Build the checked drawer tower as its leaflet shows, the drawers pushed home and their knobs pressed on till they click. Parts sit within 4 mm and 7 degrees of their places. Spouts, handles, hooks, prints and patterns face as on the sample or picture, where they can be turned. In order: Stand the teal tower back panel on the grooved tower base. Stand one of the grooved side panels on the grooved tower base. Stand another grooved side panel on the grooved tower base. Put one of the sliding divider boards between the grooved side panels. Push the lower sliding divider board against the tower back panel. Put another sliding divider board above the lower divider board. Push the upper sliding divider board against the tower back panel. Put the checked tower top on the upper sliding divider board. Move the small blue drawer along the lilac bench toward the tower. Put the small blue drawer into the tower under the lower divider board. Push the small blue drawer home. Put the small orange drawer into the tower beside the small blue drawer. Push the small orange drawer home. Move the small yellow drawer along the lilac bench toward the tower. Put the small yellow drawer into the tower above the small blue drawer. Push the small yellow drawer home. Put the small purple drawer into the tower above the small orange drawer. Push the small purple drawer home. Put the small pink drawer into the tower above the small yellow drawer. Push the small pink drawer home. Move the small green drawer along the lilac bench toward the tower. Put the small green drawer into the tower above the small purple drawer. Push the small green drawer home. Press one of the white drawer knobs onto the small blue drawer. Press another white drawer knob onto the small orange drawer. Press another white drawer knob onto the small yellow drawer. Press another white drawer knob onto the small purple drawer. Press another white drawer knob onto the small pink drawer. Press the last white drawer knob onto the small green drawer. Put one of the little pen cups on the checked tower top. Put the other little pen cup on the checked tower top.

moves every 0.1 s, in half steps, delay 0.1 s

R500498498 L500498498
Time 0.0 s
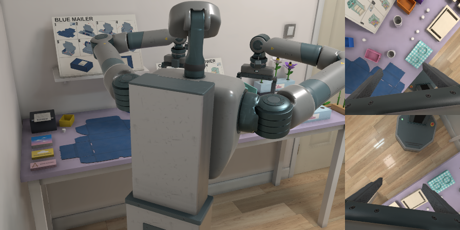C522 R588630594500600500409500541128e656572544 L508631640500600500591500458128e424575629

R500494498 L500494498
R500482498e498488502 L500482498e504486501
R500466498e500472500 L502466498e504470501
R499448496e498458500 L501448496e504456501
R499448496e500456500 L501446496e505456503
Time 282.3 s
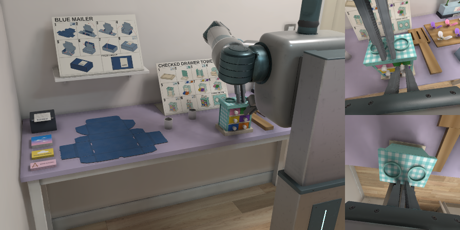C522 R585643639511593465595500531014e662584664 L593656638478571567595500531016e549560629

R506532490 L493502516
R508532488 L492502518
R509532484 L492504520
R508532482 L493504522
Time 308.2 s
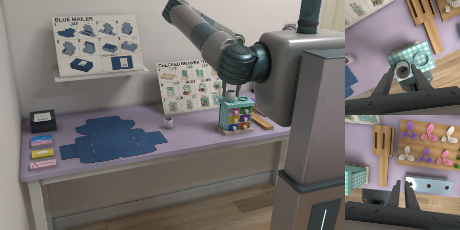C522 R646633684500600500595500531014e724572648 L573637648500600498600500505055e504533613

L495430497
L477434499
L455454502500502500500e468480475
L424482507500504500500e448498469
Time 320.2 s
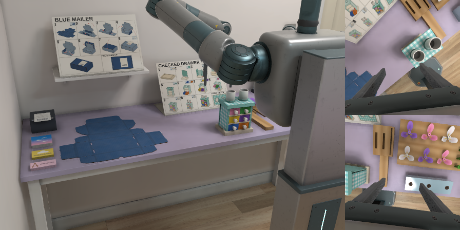C522 R646633684499600500595501531110e724572648 L553624644501600500598499478110e487527599

L364502479e417520422
L366502479e423522421
L368502479e431520421
L368504479e437522422
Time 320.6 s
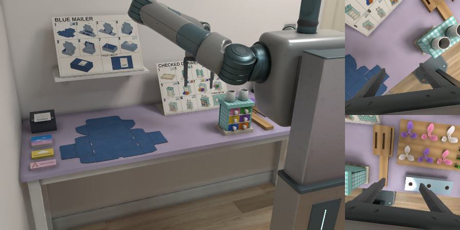C522 R646633684500600500595501531110e724572648 L530624641501600500598499478110e471530585

L368506479e441526421
L376506479e449526428
L388504478e459524437
L414502483e471516451
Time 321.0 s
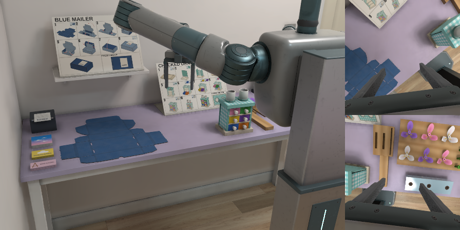C522 R646633684500600500595500531110e724572648 L504625638501600500598499478110e458535567

L444502488
L472500492
hold
hold
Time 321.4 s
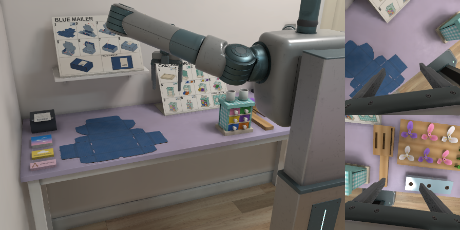C522 R646633684500600500595500531110e724572648 L495626636501600500598499478110e456536563

hold
hold
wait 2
R502498498 L502498500
hold
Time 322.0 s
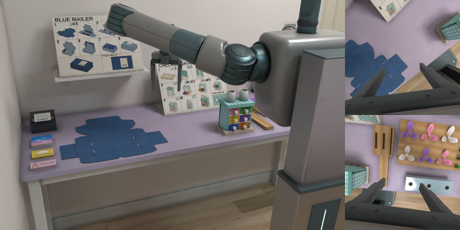C522 R646633684500600500595500531110e724572648 L494626636500600500598500478110e456536563

hold
R502498498
hold
hold
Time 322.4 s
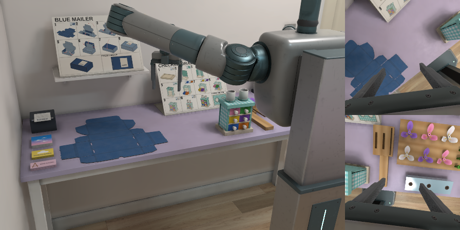C522 R646633684500600500595500531110e724572648 L494626636500600500598500478110e456536563

hold
hold
hold
hold
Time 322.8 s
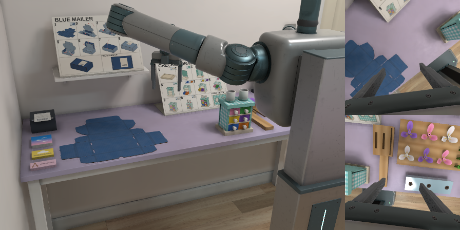C522 R646633684500600500595500531110e724572648 L494626636500600500598500478110e456536563

hold
hold
hold
hold
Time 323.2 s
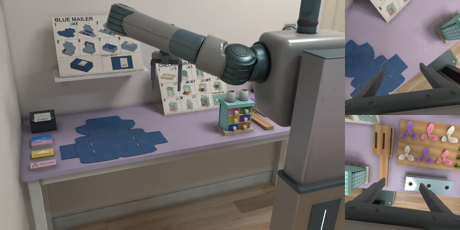C522 R647633684500600500595500531110e724572648 L494626636500600500598500478110e456536563

done
